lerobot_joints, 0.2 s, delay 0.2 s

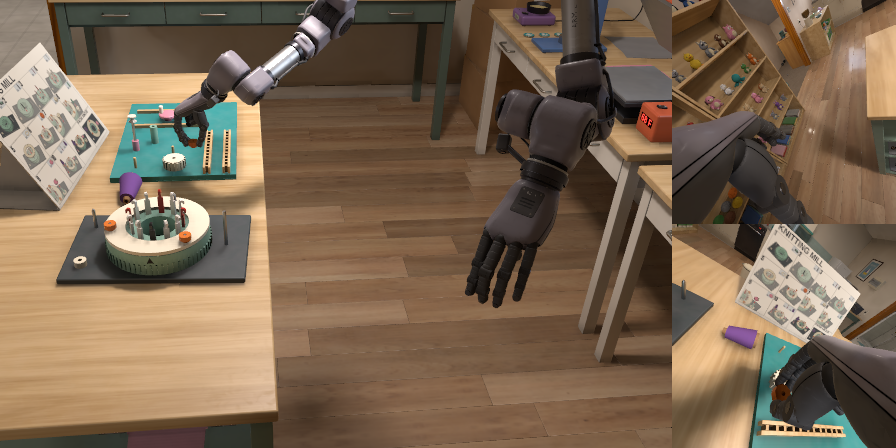R joints -17 27 91 -12 -64 82, 336 -529 118, 0 0 -100, 39 -92 0, 18, tips 15 29 124, 22 62 126, 5 62 126, -12 42 56, -28 39 51. L joints 24 25 91 24 -78 0, 592 424 327, 0 0 -100, -100 0 0, 96, tips 15 12 123, 26 -105 124, 5 -106 125, -16 -106 122, -40 -102 103. Torso joints 787. Base. Camera 1398 749 947, -66 -51 -55, -62 78 3
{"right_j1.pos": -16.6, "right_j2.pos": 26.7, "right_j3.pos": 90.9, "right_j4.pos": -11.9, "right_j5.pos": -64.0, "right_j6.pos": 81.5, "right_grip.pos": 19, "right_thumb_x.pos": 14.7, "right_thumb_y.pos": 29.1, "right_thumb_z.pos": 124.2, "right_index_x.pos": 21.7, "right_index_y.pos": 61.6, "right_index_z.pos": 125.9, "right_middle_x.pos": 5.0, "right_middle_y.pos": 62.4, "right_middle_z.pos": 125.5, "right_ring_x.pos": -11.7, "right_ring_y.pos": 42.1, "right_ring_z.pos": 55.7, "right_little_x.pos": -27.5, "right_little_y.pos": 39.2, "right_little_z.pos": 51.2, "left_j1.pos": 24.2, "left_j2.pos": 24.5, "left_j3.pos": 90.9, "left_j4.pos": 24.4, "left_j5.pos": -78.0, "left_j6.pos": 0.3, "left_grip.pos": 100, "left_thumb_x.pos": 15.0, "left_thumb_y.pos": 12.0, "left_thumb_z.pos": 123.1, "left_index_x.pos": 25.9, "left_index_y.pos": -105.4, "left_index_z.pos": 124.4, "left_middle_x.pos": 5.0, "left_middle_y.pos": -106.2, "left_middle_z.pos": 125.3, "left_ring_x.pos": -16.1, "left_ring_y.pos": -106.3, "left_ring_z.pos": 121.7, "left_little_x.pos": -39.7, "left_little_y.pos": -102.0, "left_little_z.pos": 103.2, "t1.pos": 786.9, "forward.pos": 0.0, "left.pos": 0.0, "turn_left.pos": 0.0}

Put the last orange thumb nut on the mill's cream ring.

{"right_j1.pos": -5.1, "right_j2.pos": 17.8, "right_j3.pos": 89.2, "right_j4.pos": -12.1, "right_j5.pos": -60.4, "right_j6.pos": 56.0, "right_grip.pos": 4, "right_thumb_x.pos": 16.0, "right_thumb_y.pos": 43.1, "right_thumb_z.pos": 120.4, "right_index_x.pos": 20.8, "right_index_y.pos": 53.2, "right_index_z.pos": 122.6, "right_middle_x.pos": 5.0, "right_middle_y.pos": 55.9, "right_middle_z.pos": 122.3, "right_ring_x.pos": -11.6, "right_ring_y.pos": 42.1, "right_ring_z.pos": 55.6, "right_little_x.pos": -27.3, "right_little_y.pos": 39.2, "right_little_z.pos": 51.2, "left_j1.pos": 24.2, "left_j2.pos": 24.6, "left_j3.pos": 90.8, "left_j4.pos": 24.5, "left_j5.pos": -78.0, "left_j6.pos": 0.3, "left_grip.pos": 100, "left_thumb_x.pos": 15.0, "left_thumb_y.pos": 11.9, "left_thumb_z.pos": 123.1, "left_index_x.pos": 25.9, "left_index_y.pos": -105.4, "left_index_z.pos": 124.4, "left_middle_x.pos": 5.0, "left_middle_y.pos": -106.2, "left_middle_z.pos": 125.3, "left_ring_x.pos": -16.1, "left_ring_y.pos": -106.3, "left_ring_z.pos": 121.7, "left_little_x.pos": -39.7, "left_little_y.pos": -102.0, "left_little_z.pos": 103.2, "t1.pos": 786.9, "forward.pos": 0.0, "left.pos": 0.1, "turn_left.pos": 0.0}
